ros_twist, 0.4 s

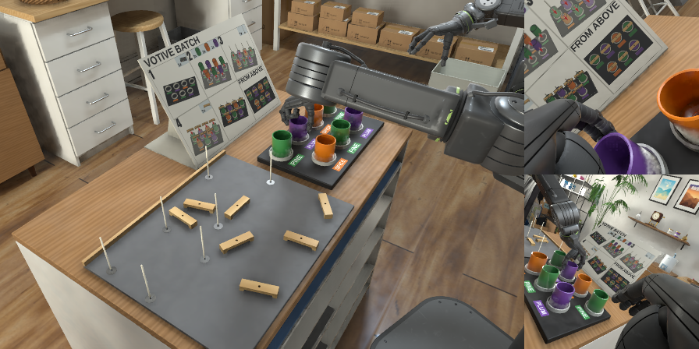R 520 -257 187, -3 44 -90, 59 73 34, 81, tips 13 -10 103, 18 89 104, 3 90 105, -11 90 102, -24 88 86. L 608 148 64, 0 1 -100, -94 -35 0, 49, tips 12 -5 105, 20 -66 106, 5 -67 106, -8 -34 48, -18 -34 43. Base. Camera -129 807 662, 63 -46 -62, -59 -81 1

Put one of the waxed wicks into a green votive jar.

right_twist: {linear: {x: 0.000, y: 0.000, z: 0.000}, angular: {x: 0.00, y: 0.00, z: 0.00}}
right_gripper: {position: 0.081}
right_thumb: {thumb_x: 0.000, thumb_y: 0.000, thumb_z: 0.000}
right_index: {index_x: 0.000, index_y: 0.000, index_z: 0.000}
right_middle: {middle_x: 0.000, middle_y: 0.000, middle_z: 0.000}
right_ring: {ring_x: 0.000, ring_y: 0.000, ring_z: 0.000}
right_little: {little_x: 0.000, little_y: 0.000, little_z: 0.000}
left_twist: {linear: {x: 0.000, y: 0.000, z: 0.041}, angular: {x: 0.00, y: 0.00, z: 0.00}}
left_gripper: {position: 0.072}
left_thumb: {thumb_x: 0.000, thumb_y: 0.025, thumb_z: 0.000}
left_index: {index_x: 0.000, index_y: -0.037, index_z: 0.000}
left_middle: {middle_x: 0.000, middle_y: -0.034, middle_z: 0.000}
left_ring: {ring_x: 0.000, ring_y: 0.000, ring_z: 0.008}
left_little: {little_x: 0.002, little_y: -0.001, little_z: 0.007}
cmd_vel: {linear: {x: 0.000, y: 0.000}, angular: {z: 0.000}}
